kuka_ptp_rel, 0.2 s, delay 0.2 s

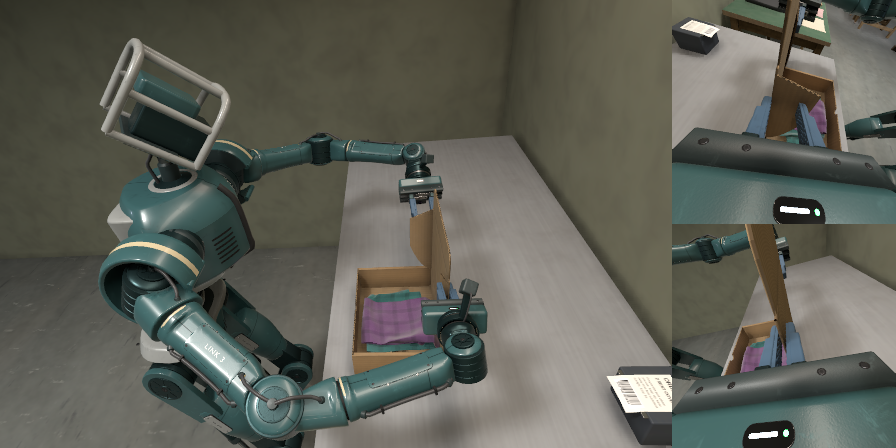R joints 65 35 -58 60 140 -73 -82, 583 -110 224, -1 98 -22, 100 1 0, 8. L joints 76 45 -75 70 141 -67 -77, 570 146 222, 5 -90 -43, -100 -5 -1, 35. Torso joints 385. Base. Camera 473 -742 828, -12 82 -56, 99 7 -11

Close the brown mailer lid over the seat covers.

R: PTP_REL {A1 0.01, A2 0.00, A3 -0.02, A4 0.06, A5 -0.03, A6 0.05, A7 0.04}
R: GRIP(4.1)
L: PTP_REL {A1 -0.16, A2 0.57, A3 0.41, A4 -0.51, A5 0.15, A6 -1.02, A7 -0.51}
L: GRIP(34.3)
